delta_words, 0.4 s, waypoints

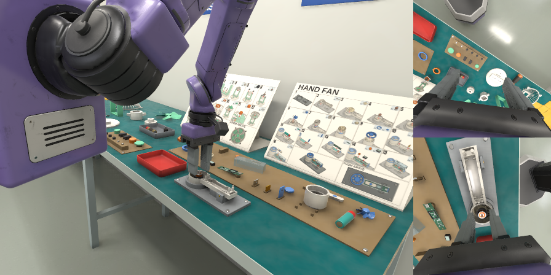R -1 291 635, 0 100 0, -74 0 -68, 33. L -406 13 970, 0 100 0, -91 0 42, 94. Base. Camera 342, 2 31 95, 100 -6 0

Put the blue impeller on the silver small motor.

R right 42 up 59 near 11 ccw 1 L near 1 tipaway 0 B500500500
